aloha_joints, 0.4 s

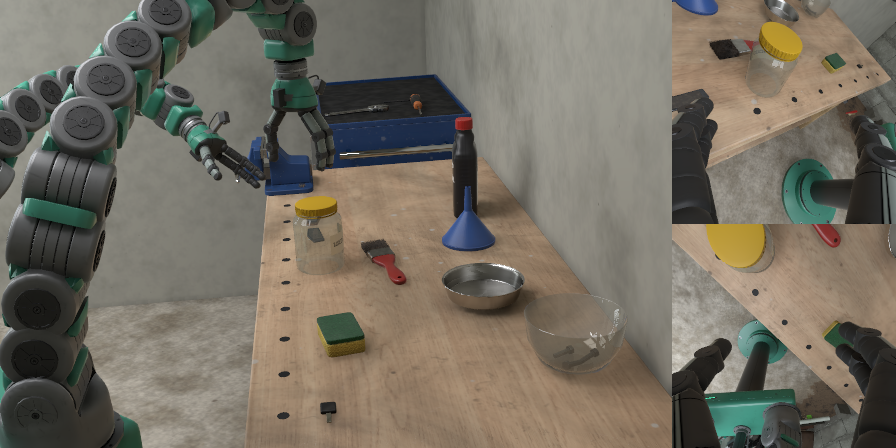R joints 49 6 -22 8 45 38 81, 602 -263 1156, -1 -1 -100, -2 -100 1, 103, tips 0 -60 146, 12 59 147, -12 59 147. L joints -25 17 21 9 30 34 12, 705 -6 1056, -11 -84 -53, -93 -10 35, 126, tips 0 75 145, 12 -74 147, -12 -74 147. Camera -549 -1213 1570, 75 57 -35, 58 -81 -7
[-0.432, 0.292, 0.370, 0.161, 0.527, 0.585, 0.213, 1.00, 0.000, 0.075, 0.145, 0.012, -0.074, 0.147, -0.012, -0.074, 0.147, 0.862, 0.113, -0.383, 0.142, 0.784, 0.660, 1.419, 0.81, 0.000, -0.060, 0.146, 0.012, 0.059, 0.147, -0.012, 0.059, 0.147]

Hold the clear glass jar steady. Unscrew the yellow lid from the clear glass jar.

[-0.511, 0.366, 0.425, 0.145, 0.837, 0.600, -0.242, 1.00, 0.000, 0.075, 0.145, 0.012, -0.074, 0.147, -0.012, -0.074, 0.147, 0.752, 0.200, -0.369, 0.074, 0.653, 0.667, 2.349, 0.82, 0.000, -0.061, 0.146, 0.012, 0.060, 0.147, -0.012, 0.060, 0.147]
